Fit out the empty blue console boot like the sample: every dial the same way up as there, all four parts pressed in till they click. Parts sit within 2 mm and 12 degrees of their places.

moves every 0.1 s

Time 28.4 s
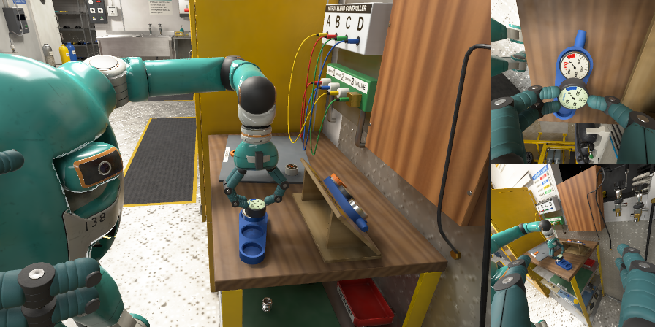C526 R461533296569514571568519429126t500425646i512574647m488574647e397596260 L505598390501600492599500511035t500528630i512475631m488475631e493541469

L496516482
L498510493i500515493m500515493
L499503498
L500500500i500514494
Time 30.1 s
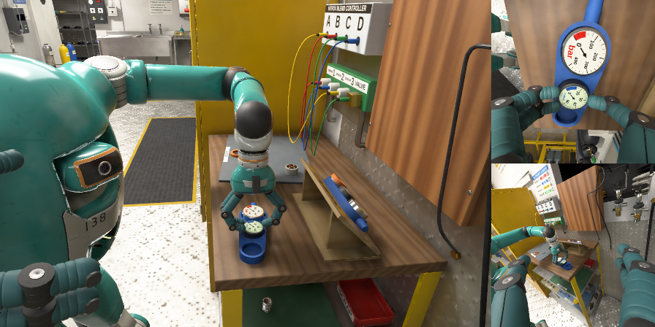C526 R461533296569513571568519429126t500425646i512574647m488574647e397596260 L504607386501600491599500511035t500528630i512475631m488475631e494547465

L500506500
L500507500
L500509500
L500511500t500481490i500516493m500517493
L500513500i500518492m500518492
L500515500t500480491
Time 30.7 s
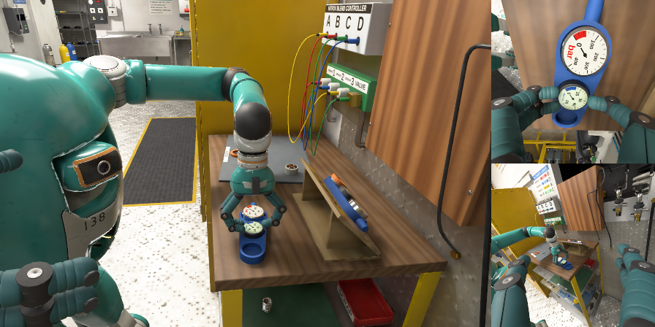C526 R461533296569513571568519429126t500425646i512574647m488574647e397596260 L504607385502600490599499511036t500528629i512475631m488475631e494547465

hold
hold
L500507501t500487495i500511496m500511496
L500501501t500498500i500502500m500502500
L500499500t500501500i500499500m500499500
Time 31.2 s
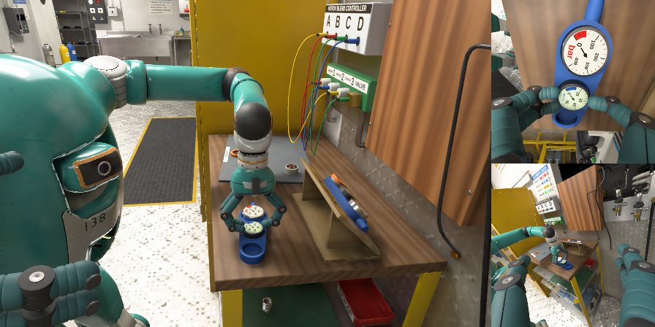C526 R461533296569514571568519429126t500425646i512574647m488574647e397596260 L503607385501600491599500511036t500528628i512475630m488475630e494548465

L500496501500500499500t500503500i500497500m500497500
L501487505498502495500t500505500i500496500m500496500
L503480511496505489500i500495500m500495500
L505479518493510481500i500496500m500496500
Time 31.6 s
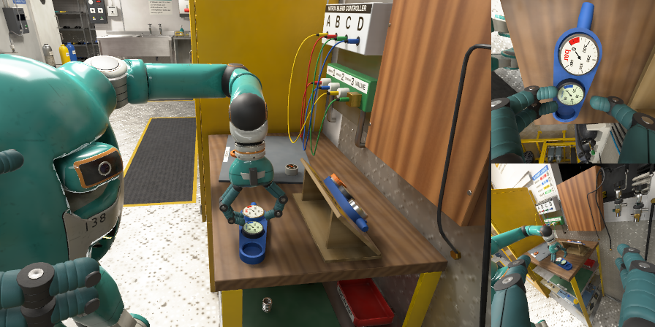C526 R461533296569513571568519429126t500425646i512574647m488574647e397596260 L505602388509599488599492507044t500532628i512471631m488471630e493544470

L507481524493515474500t500501501
L509482531499521473500
L511484536507525476500e473481540
L514487540515528483500e474477533
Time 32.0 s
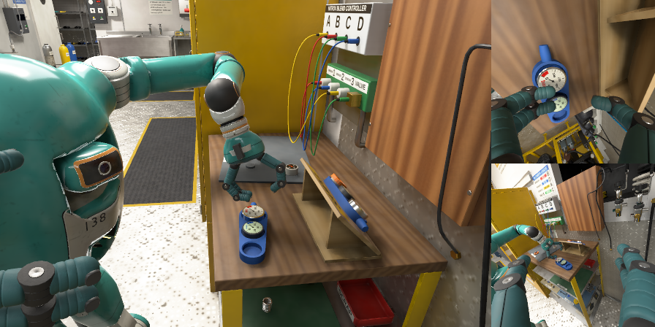C526 R461533296569513571568519429126t500425646i512574647m488574647e397596260 L510594401539589477587456478047t500533629i512469631m488469630e482538489

L515490543520529489500e475479526
L516494544522529492500e476483522
L516498545524530493500e477485519
L517501546524530494500
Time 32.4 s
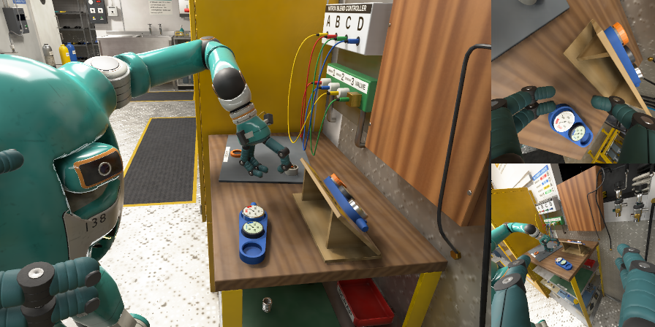C526 R461533296569513571568519429126t500425646i512574647m488574647e397596260 L517591420544588486559459430047t500533629i512469631m488469630e472530500

L518505546524530496500
L519510548525530497500
L520513549524529499500
L520516546519525506500
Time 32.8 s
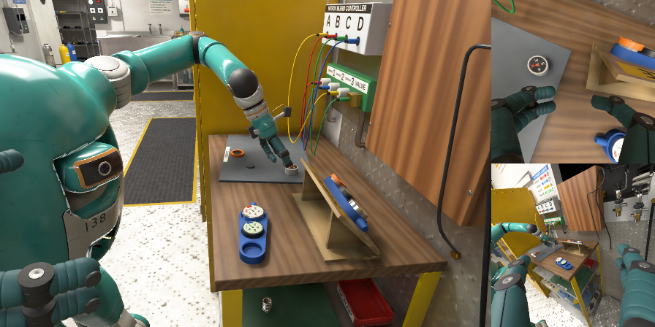C526 R461533296569513571568519429126t500425646i512574647m488574647e397596260 L526594441545589498519488402047t500533629i512469631m488469630e463528506

L519518540514520515500
L517518531507513523500
L515515522501507528500
L510511512498503523500e524507482
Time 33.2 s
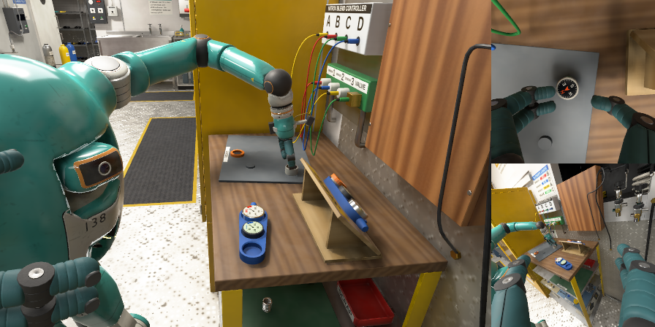C526 R461533296569514571568519429126t500425646i512574647m488574647e397596260 L533602455515599501498502400047t500533629i512469631m488469630e469531502

L505508506498501515500
L502504503499500508500
hold
hold
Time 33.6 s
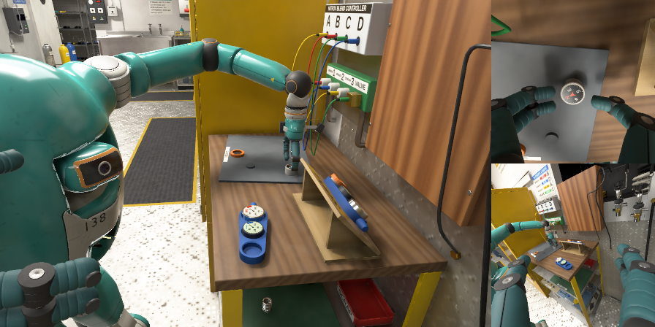C526 R461533296569514571568519429126t500425646i512574647m488574647e397596260 L534604457500600499497499400047t500533629i512469631m488469630e473532498

hold
L501503500t500499501i500501500m500501500
L502506500t500493498i500507498m500506498
L502507500t500499500i500502500m500502500
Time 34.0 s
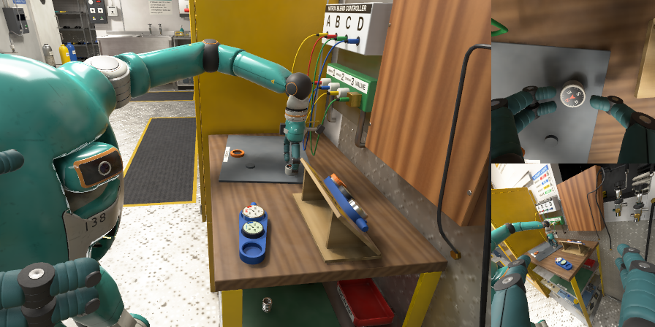C526 R461533296569513571568519429126t500425646i512574647m488574647e397596260 L535606457500600500497500400041t500530629i512472630m488472630e474533498

L501506500t500490497i500509498m500509498
Lt500500501i500499501m500499501
Lm500499501
hold
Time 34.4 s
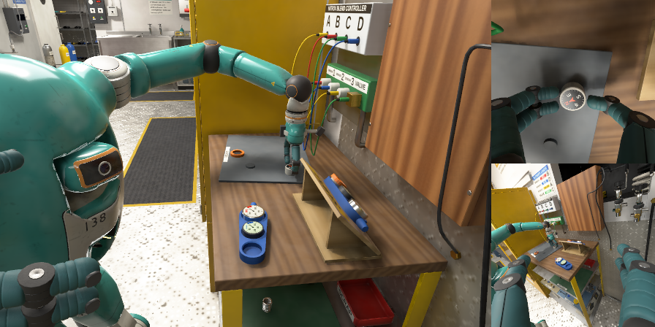C526 R461533296569513571568519429126t500425646i512574647m488574647e397596260 L535607457500600500497500400038t500528629i512473630m488473630e474533498

hold
Lt500496500i500504500m500504500
Lt500492500i500508500m500508500
Lt500495498i500504499m500504499
Lt500499500i500502500m500502500
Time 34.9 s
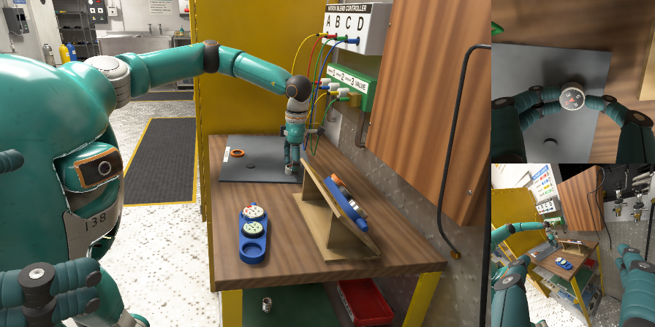C526 R461533296569513571568519429126t500425646i512574647m488574647e397596260 L535607457500600500497500400030t500524630i512477631m488476631e474533498

Lt500501499i500502499m500502499
Lt500494497i500508497m500508497
Lt500487493i500513494m500513494
Lt500483491i500515493m500515493
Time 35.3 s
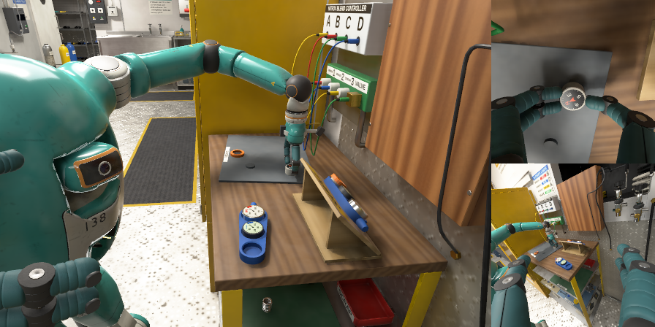C526 R461533296569513571568519429126t500425646i512574647m488574647e397596260 L535607457500600500497500400030t500525629i512478630m488477630e474533498

hold
Lt500481490i500516493m500516493
hold
L500500500t500481489
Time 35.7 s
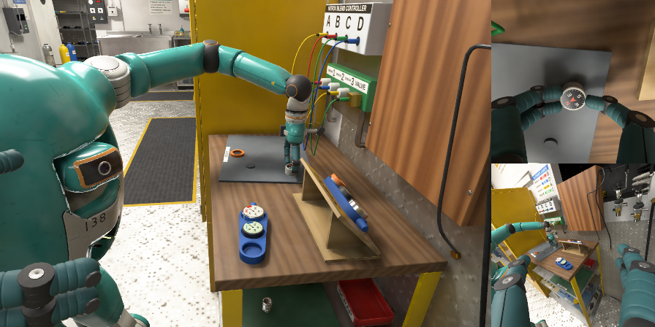C526 R461533296569513571568519429126t500425646i512574647m488574647e397596260 L535607457500600500497500400030t500525630i512479630m488477630e474533498

L500497500
L499492500
L495484497500501500500
L488478493500504500500
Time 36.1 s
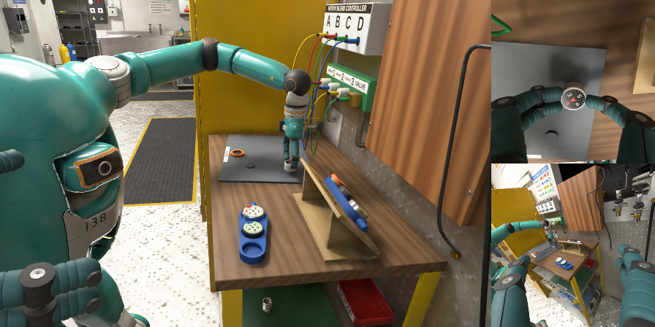C526 R461533296569513571568519429126t500425646i512574647m488574647e397596260 L533602456500600500496500400030t500525630i512479630m488478630e473532499

L478475485500511500500
L471475475500519500500
L471479466501527500500
L474483459501532500500
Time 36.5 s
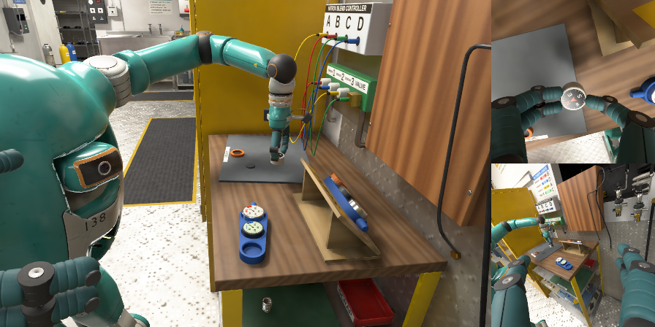C526 R461533296569513571568519429126t500425646i512574647m488574647e397596260 L521592444501600500463501407029t500525630i512479630m488478630e471527500

L479488453500536501500e515494485
L483492450500537501500
L487495448500538500500
L491498448500538500500
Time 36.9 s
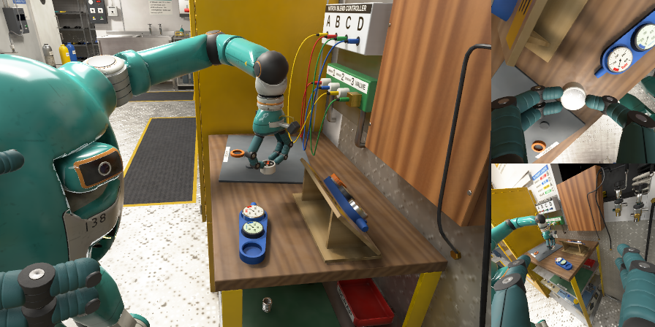C526 R461533296569513571568519429126t500425646i512574647m488574647e397596260 L513589422501600500419501442029t500525630i512479630m488478630e479526491

L494501447500538501500
L495503446500538500500
L496505447499538500500
L496507448499538500500e521506457
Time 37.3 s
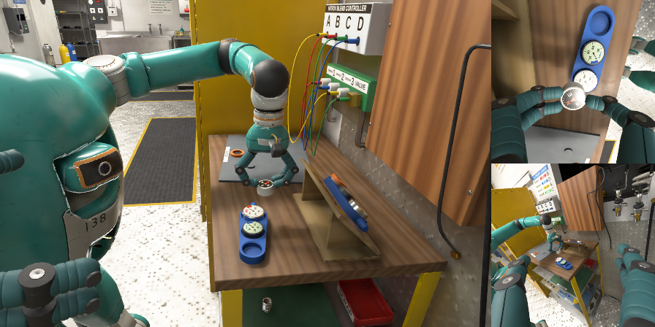C526 R461533296569514571568519429126t500425646i512574647m488574647e397596260 L511590399500600500400500497029t500525630i512479630m488478630e490530474

L494511449500538500500e518506455
L492514450500538499500
L489517454500536499500
L487519461500531500500
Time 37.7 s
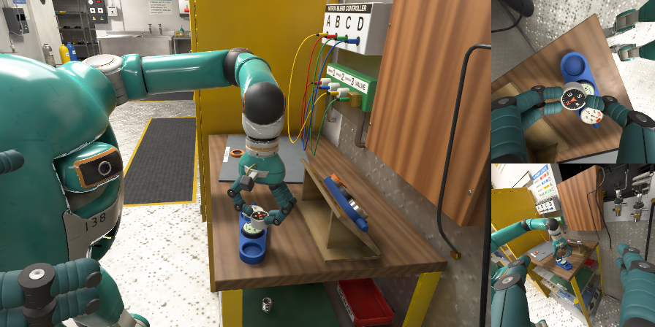C526 R461533296569514571568519429126t500425646i512574647m488574647e397596260 L506597378500600501414500551029t500525630i512479630m488478630e497534454

L488519474499522500500
L491517486499513500500
L495510494
hold
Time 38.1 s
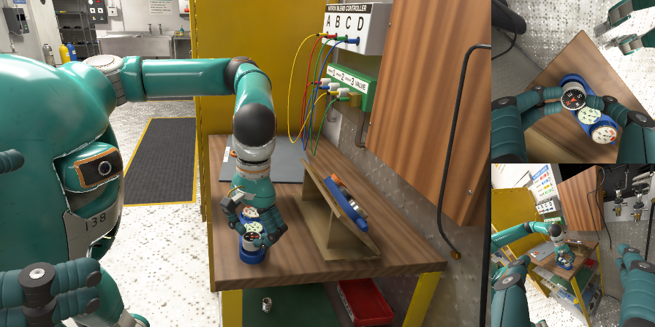C526 R461533296569514571568519429126t500425646i512574647m488574647e397596260 L503603372500600500424500565029t500525630i512479630m488478630e498538447

hold
L500500501500500500500t500480487m500515494
hold
L501501500
L502502500
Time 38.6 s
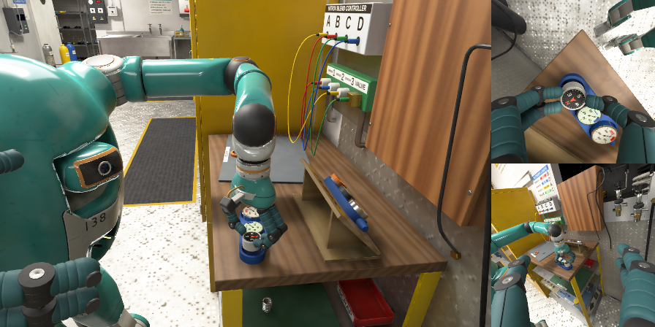C526 R461533296569513571568519429126t500425646i512574647m488574647e397596260 L503603372500600500424500565029t500525630i512479631m488478631e498538447

L501503500
hold
L500503500
L500504500
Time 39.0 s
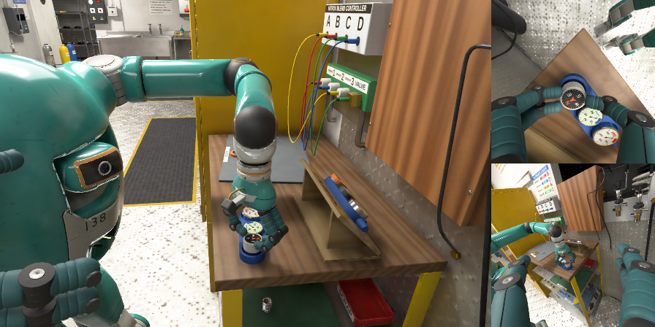C526 R461533296569513571568519429126t500425646i512574647m488574647e397596260 L503604372500600500424500565029t500524630i512479631m488478631e498539447

L500505500
L500506500
L500506500
L501508501
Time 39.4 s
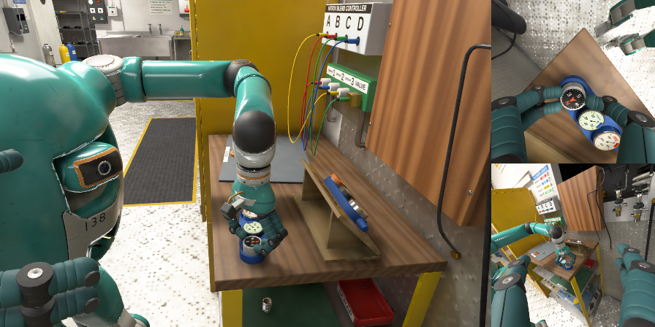C526 R461533296569513571568519429126t500425646i512574647m488574647e397596260 L503606372500600500424500565029t500524630i512478631m488477631e498540446

L501507500
L501506500
L501508501
L501510501
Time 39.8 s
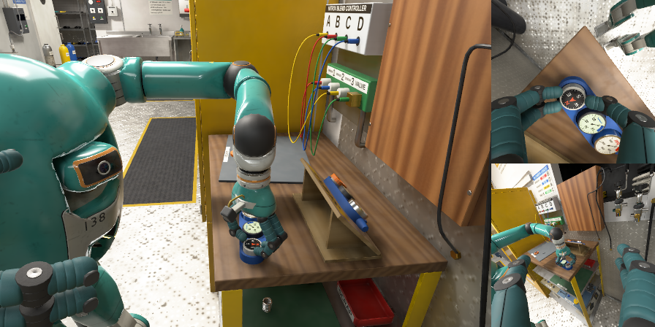C526 R461533296569513571568519429126t500425646i512574647m488574647e397596260 L503607372500600500424500565030t500524629i512478631m488477631e498541446

L501513501t500481489i500517491m500517492
L501514501t500481491i500517492m500517492
L501514501
hold
hold
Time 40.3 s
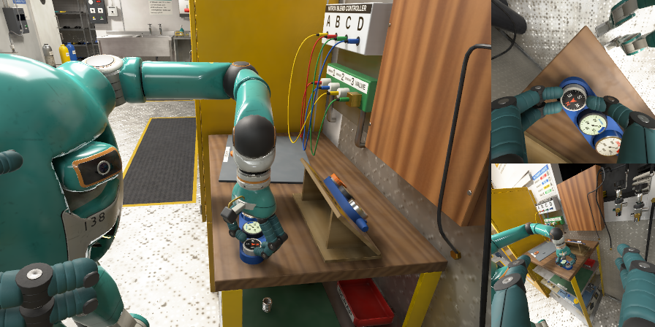C526 R461533296569514571568519429126t500425646i512574647m488574647e397596260 L503608372500600499424501565030t500526628i512479630m488478630e498541446

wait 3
L500507501t500482493i500514494m500515494
L500501501t500492498i500507498m500507498
L500499501t500501500i500501500m500501500
L500496502500500499500t500502500i500498500m500498500
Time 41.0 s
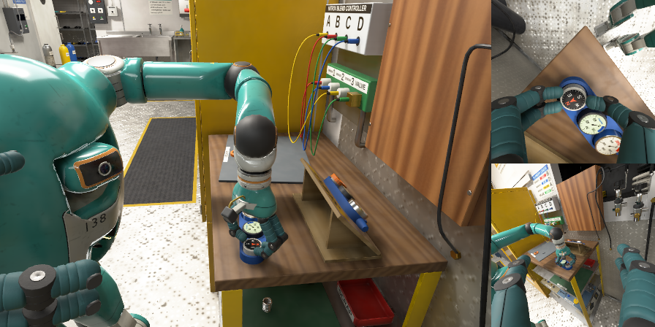C526 R461533295569514571568519429126t500425646i512574647m488574647e397596260 L503607372500600500424500565030t500526629i512479630m488478631e498541446

L499488508498500496500t500504500i500497500m500497500
L499479516495500492500t500505500i500496500m500495500
L499476528490500484500t500507502i500490501m500491501
L499477539486499477500t500505501
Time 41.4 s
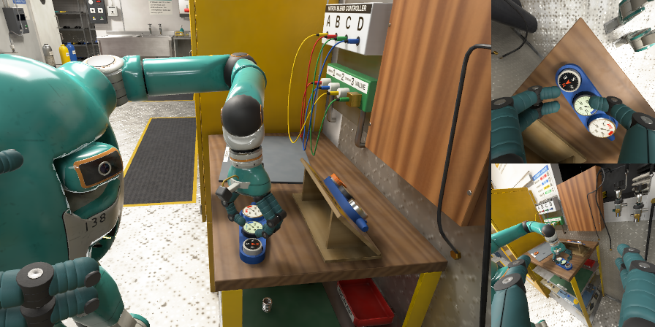C526 R461533295569513571568519429126t500425646i512574647m488574647e397596260 L503600379514599491425516564040t500531629i512474631m488473631e496536459

L499480548487495477500t500503501m500494500
L500482552491491481500
L501485553495486490500
L503488553497481499500e467485542
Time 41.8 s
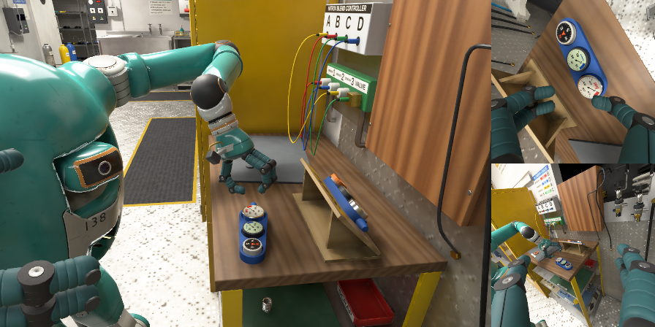C526 R461533296569513571568519429126t500425646i512574647m488574647e397596260 L505591401542589481426546549049t500534630i512468631m488468631e483531486

L503491554497478502500e464484539
L503493554496476502500
L502496555496475502500
L501499556496474502500
